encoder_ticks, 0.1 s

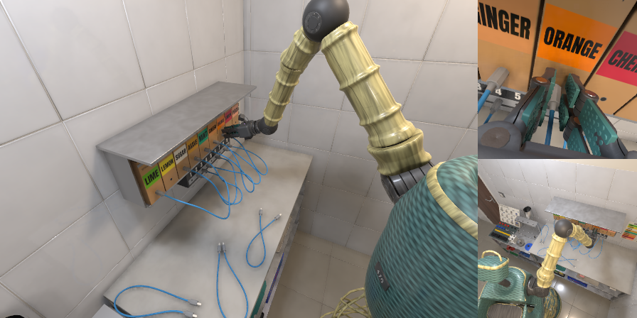R joints 148 18 -41 121 148 -51 21, 675 -680 380, 87 -33 -36, -35 -94 0, 16. Torso joints 781. Base. Camera 502 318 919, 10 -81 -57, -99 -10 -2
3734,2250,1585,3421,3736,1469,2288,16,781,0,0,2048

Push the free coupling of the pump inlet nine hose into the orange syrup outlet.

3717,2258,1597,3393,3749,1465,2288,0,781,0,0,2048
